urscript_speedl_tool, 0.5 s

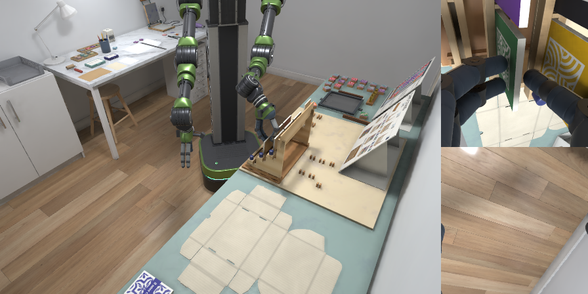R -171 873 1054, 0 98 -19, -7 -19 -98, 126, tips 0 -75 146, 12 74 147, -12 74 147. L 185 744 1011, 16 93 -33, 74 -33 -59, 14, tips 0 17 145, 12 -15 146, -12 -15 147. Base. Camera 914, -2 61 79, 100 3 0

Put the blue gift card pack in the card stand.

speedl(in_tool([0.000, 0.000, 0.000, 0.00, 0.00, 0.00]), a=5) # right
rq_move(0) # right
set_thumb([0.000, 0.000, 0.000]) # right
set_index([0.000, 0.000, 0.000]) # right
set_middle([0.000, 0.000, 0.000]) # right
speedl(in_tool([0.149, -0.036, -0.096, 0.13, 0.07, -0.04]), a=5) # left
rq_move(227) # left
set_thumb([0.000, 0.000, 0.000]) # left
set_index([0.000, -0.002, 0.002]) # left
set_middle([0.000, 0.000, 0.000]) # left
set_base([0.000, 0.000, 0.000])
